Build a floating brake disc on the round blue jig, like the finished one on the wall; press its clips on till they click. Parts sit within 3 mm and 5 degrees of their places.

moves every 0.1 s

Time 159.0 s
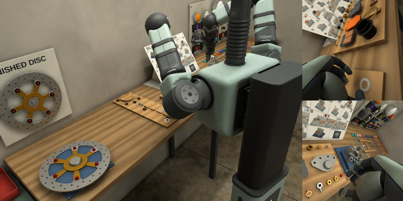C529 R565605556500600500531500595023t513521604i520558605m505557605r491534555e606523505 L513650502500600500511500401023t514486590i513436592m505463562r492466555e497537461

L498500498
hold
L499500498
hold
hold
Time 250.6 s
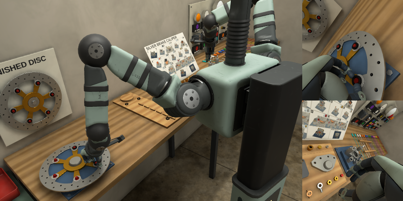C529 R565605556500600500531500595023t513521604i520558605m505557605r491534555e606523505 L427651412500600500574500433007t515475590i515447591m506462553r492465548e453538402

Lt501496499i500503499
Lt500499500i500501500
Lt500501500i501500499
Li501499500
Lt499502500
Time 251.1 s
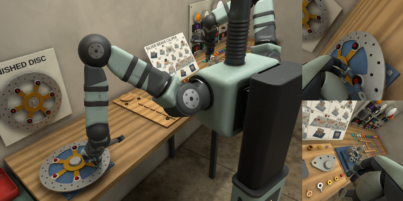C529 R565605556500600500531500595023t513521604i520558605m505557605r491534555e606523505 L427651412500600500574500433009t515476590i516447591m506462553r492465548e453538402

Li500498500
Lt499504500i499496500
Lt500506500i499493500m500501503r500501502
Lt500505500i499494500m500500505r500501504
Li499496500m500500505r500502505
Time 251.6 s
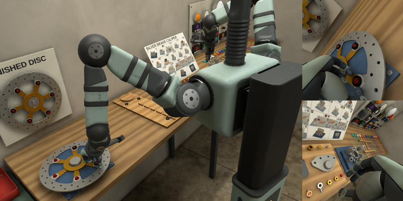C529 R565605556500600500531500595023t513521604i520558605m505557605r491534555e606523505 L427651412500600500574500433018t514482590i515440591m506463557r492466550e453539402

L501498500m500500505r500501505
L502491503t499500500m500501504r500500504
L504485509500501500500m500501503
L507488524500503500500
L511494538500505500500m500500501
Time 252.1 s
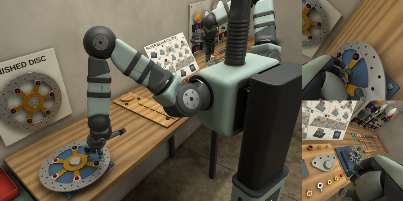C529 R565605556500600500531500595023t513521604i520558605m505557605r491534555e606523505 L429647418500600500573500432018t514482590i514439591m506464562r492466555e456534406

L512497546500507500500
L512499550500507500500
L513500550500507500500
L513500550500507500500
L513499550500507500500
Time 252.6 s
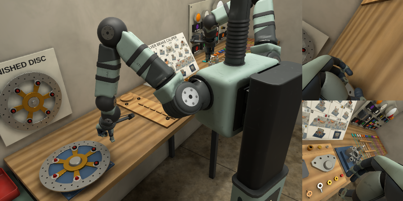C529 R565605556500600500531500595023t513521604i520558605m505557605r491534555e606523505 L436646448500600500563500422018t513482590i514439591m506464562r492466555e462532426

L513499550500507500500
L512500550500507500500
L512500550500507501500
L512500550501507501500
L512499550501507500500
